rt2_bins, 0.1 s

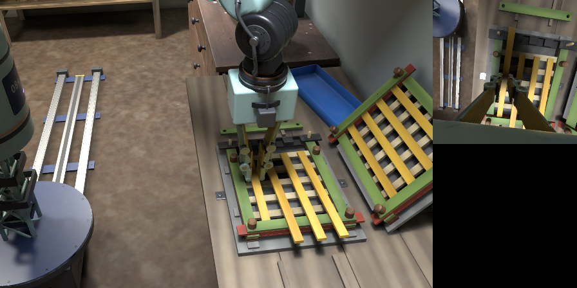R 739 -437 53, 0 6 -100, 100 0 0, 17. Camera 563 -1142 706, 10 77 -63, 99 -13 -1

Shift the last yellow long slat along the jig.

0 128 132 131 125 127 128 255
